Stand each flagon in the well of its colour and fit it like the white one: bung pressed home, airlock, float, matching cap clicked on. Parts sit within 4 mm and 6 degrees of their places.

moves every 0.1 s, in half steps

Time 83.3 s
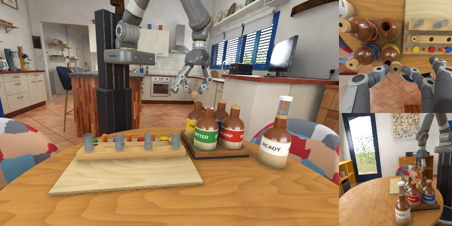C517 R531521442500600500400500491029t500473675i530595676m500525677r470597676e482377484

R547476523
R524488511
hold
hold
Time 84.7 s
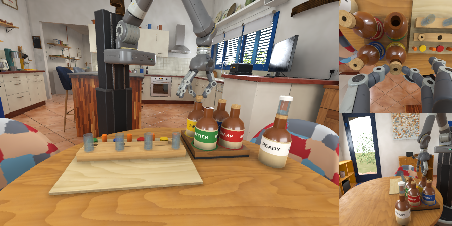C517 R536528444501600501400501490029t500473675i530594676m500525677r470596676e487382483

R501518498
R500512500
R499510502
hold
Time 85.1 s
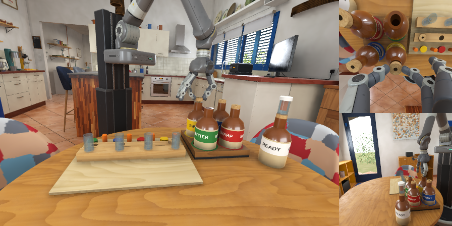C517 R536530444501600500400501490029t500473675i530594676m500525677r470596676e488383482

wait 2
Rt500510497m500485495
Rt500501500m500499500
Rt500498500m500501500
Rt500497500m500502500
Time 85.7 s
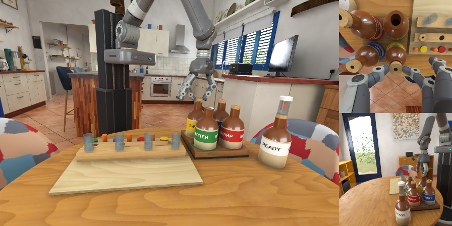C517 R536530444501600500400501490033t500471675i530594676m500528677r470596676e488383482

Rt500496500m500503500
Rt500496500m500503500
hold
Rt500497500i500514493m500502500r500514492
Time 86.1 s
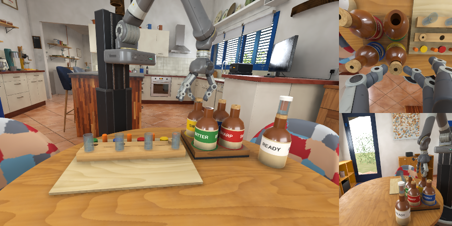C517 R536530444501600501400501490040t500467675i530595676m500531677r470596676e488383482

Ri500517491r500520488
Ri500520488m500502501r500522486
Rt500499501i500517488r500515489
Rt500499500i500513490r500509492
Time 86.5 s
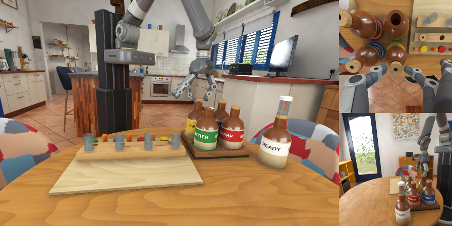C517 R536530444501600501400501490044t500466676i530618662m500533678r470620661e488383482

Ri500508493r500504496
R498492499t500505500i500505496m500495500r500505495
R498476499
R498470499501500498500m500495500
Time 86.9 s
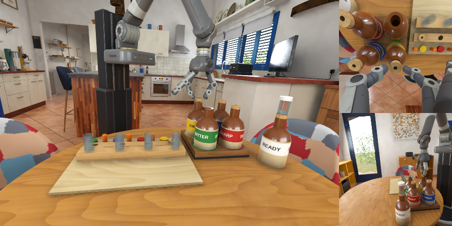C517 R536527444502600500400502490037t500469676i530625656m500529678r470619662e487382483

R498478501499500496500t500505500m500495500
R496490501500500494500t500505500m500495500r500506495
R496494499502500494500t500505500m500495500
R496496499501500496500t500505500m500495500
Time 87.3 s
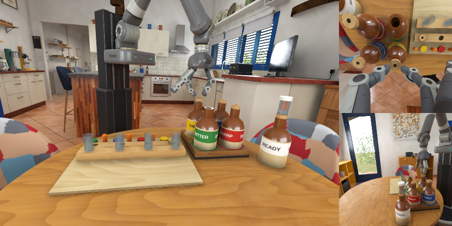C517 R535525444506600501401506490026t500474676i530625657m500523678r470623658e483379483

Rt500505500m500495500
Rt500505500m500495500
R500502500t500504500m500495500
Rt500504500m500495500
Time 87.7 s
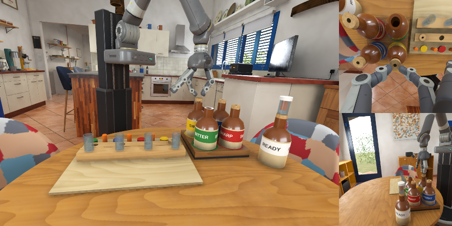C517 R535525444506600501401506490015t500479676i530625657m500518678r470625657e483379483

Rt500504500m500495500
R500502500t500504500m500495500
Rt500504500m500495500
R500502500t500504500m500495500
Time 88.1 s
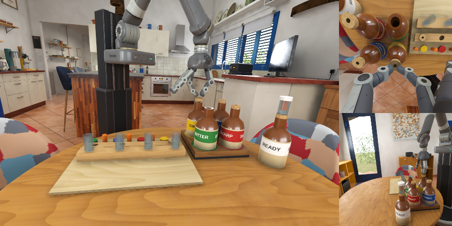C517 R535525444506600501401506490006t500483676i530625657m500513678r470625657e483379483

R500502500t500504500m500494500
R500504500t500504500
R500506500t500504500
R500506500t500505500
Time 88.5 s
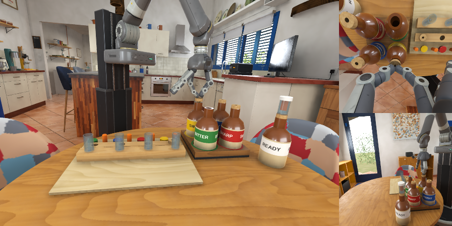C517 R535526444506600501401506490000t500487676i530625657m500508679r470625657e484380482

R500506500t500503499i500499501m500493497
R500510500t500505497i500493506m500489495r500494505
R500514500t500502499m500494498r500492507
R500520500i500493506
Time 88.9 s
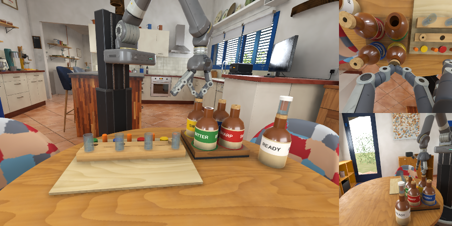C517 R535527444506600501401506491000t500488676i530619662m500506677r470619662e484380482

R500526500t500503499i500494505r500495504
R500532500t500512495i500496503m500482492r500499501e505516483
R500536500t500522489i500498501m500468481r500499501
R500536500t500527485i500497502m500460474r500497502
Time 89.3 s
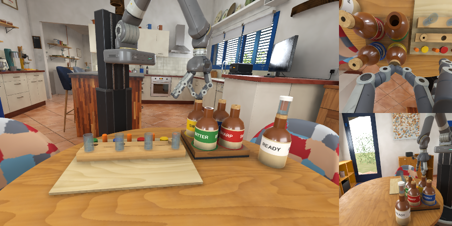C517 R535529444507600500401507490000t500489675i530614666m500506676r470616664e484381480

Rt500526486i500493505r500494504
Rt500522489i500492505m500464479r500494504
Rt500519491m500469483r500494504
Rt500515493m500474487r500495503
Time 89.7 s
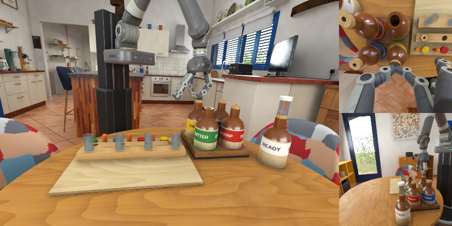C517 R535529444507600500401507490000t500490674i530606671m500506676r470609669e484381480

R497520501t500511495i500501499m500479490r500498501
R497496501t500495500i500509494m500500498r500507495
R486470490t500476502i500515489m500525502r500514490
R466444473499500502500t500471501i500515489m500533501r500515489
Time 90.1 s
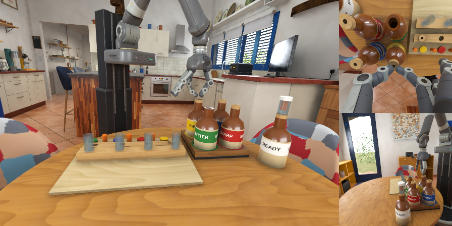C517 R533524442506600501401506490016t500478676i530616664m500517677r470617664e482379482

R448458459499500502500i500511491m500529502r500511491
R442506451499500504500
R444554449501500504500
R448584453501500504500
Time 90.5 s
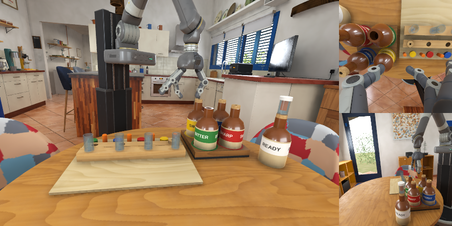C517 R520529431504600501401504490056t500459676i530624657m500538678r470625657e477379477

R449598455499500504500e508560433
R450604459499500504500
R455602463
R460598467498500501500
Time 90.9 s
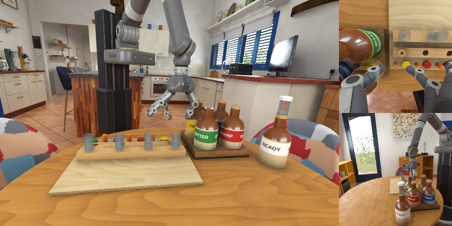C517 R509551423501600501401501490057t500459676i530625657m500539678r470625657e479394462

R467584471498500501500
R475562480
R485536489
R493514496
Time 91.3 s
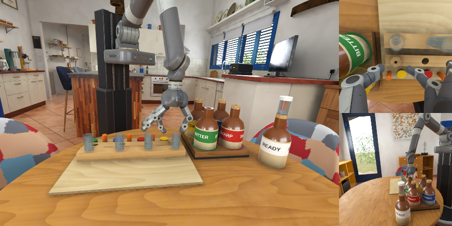C517 R505563419501600501400501490057t500459676i530625657m500539678r470625657e480405455

hold
hold
hold
hold
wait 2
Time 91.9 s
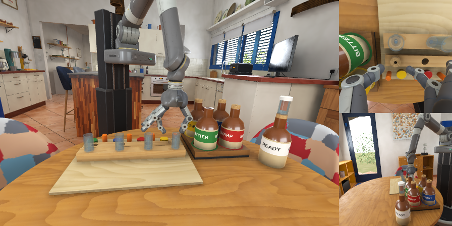C517 R505563419501600500400501490057t500459676i530625657m500539678r470625657e480405455

R500522500t500505500m500495500
R500544500
R502546501m500495500
R502534499t500505500m500495500
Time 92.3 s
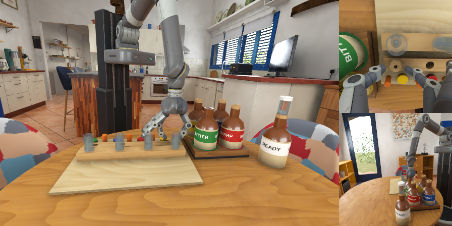C517 R505571419500600500400500490049t500463676i530625657m500534678r470625657e482411452

R500522500t500505500m500495500
R500512500t500505500m500495500
Rt500505500m500495500
Rt500505500m500495500
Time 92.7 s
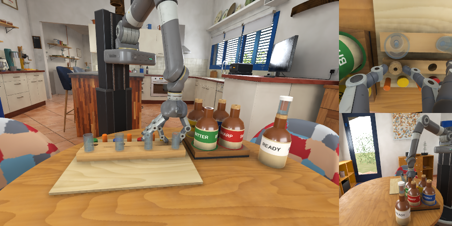C517 R505574419500600500400501490036t500469676i530625657m500528678r470625657e483414452

Rt500505500m500495500
Rt500505500m500499500
Rt500506498i500498502m500489496r500497502
Rt500513495i500494505m500477491r500493506
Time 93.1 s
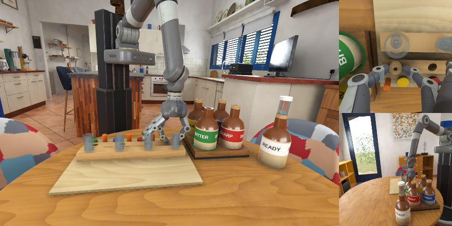C517 R505574419501600500400501490032t500471676i530624658m500526678r470623658e483414452

Rt500520492i500493506m500467486r500493506
R500498500i500492506m500469488r500492506
R500482500t500520493i500492506r500492506
R502460501i500492506m500470488r500492506
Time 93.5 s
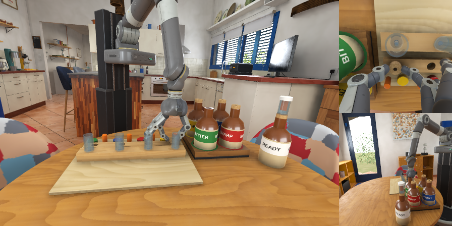C517 R505571419501600500400501490030t500472675i530614665m500525677r470613666e482413452

R509438499499502502500i500492505r500492505e492454520
R520424498499504502500i500492505r500492505e494446527
R533408495500506500500i500492505r500492505
R539398495502508501500i500492505r500492505
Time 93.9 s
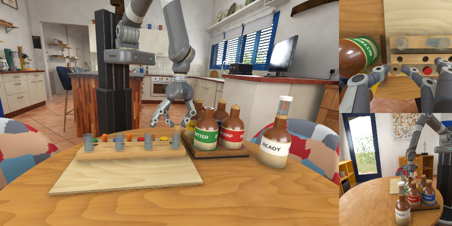C517 R510552418500600499400500494030t500472675i530604671m500525677r470604672e481400458

R544392495502510501500i500492504r500493504
R550392494502512501500i500493504r500496502
R559398493502512501500i500494503
R567408491500510500500r500498500
